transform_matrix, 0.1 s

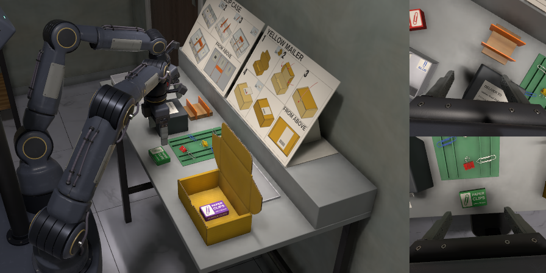R 441 131 114, 0 0 -100, 2 -100 0, 99. L 567 368 115, 25 13 -96, 41 -91 -2, 88. Base. Camera 35 -1172 1073, 33 74 -58, 92 -40 0
right matrix: 1.000 0.023 0.004 0.441 0.023 -1.000 -0.003 0.131 0.004 0.003 -1.000 0.114; gripper: 0.099
left matrix: 0.879 0.406 0.251 0.567 0.384 -0.913 0.133 0.368 0.283 -0.021 -0.959 0.115; gripper: 0.088
base: 0.000 0.000 0.000

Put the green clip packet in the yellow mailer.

right matrix: 1.000 0.024 0.005 0.441 0.023 -1.000 0.002 0.140 0.005 -0.002 -1.000 0.114
left matrix: 0.849 0.451 0.275 0.576 0.423 -0.892 0.158 0.427 0.317 -0.018 -0.948 0.114
base: 0.000 0.000 0.001
